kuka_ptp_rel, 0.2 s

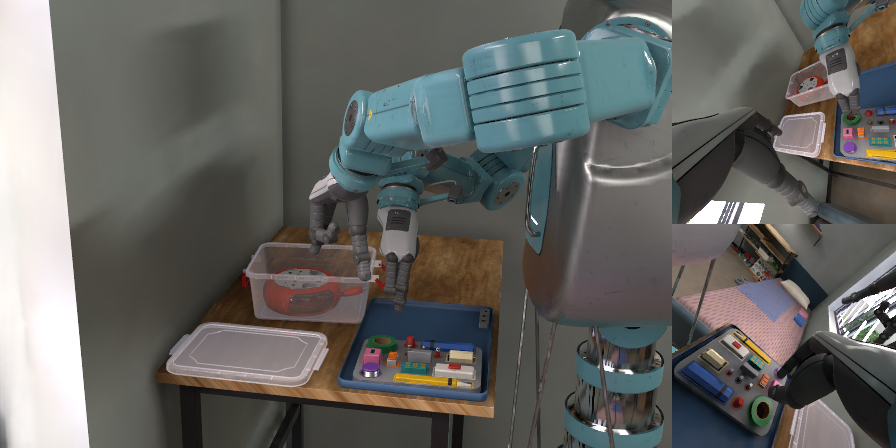R joints 34 15 -55 110 50 -76 -26, 331 49 102, 0 3 -100, -1 100 3, 7, tips 15 31 125, 15 62 126, 6 44 75. L joints 114 72 -122 134 68 -40 25, 394 213 221, 0 0 -100, -71 71 0, 71, tips 15 12 123, 15 -104 124, 6 -44 74. Torso joints 322. Base. Camera 192 1244 598, 19 -94 -30, -98 -20 1

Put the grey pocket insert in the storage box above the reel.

R: PTP_REL {A1 -1.78, A2 -1.72, A3 -2.46, A4 -0.45, A5 -3.56, A6 1.37, A7 1.36}
L: PTP_REL {A1 -0.01, A2 -0.02, A3 0.01, A4 0.03, A5 -0.06, A6 -0.02, A7 0.08}
L: GRIP(71.8)
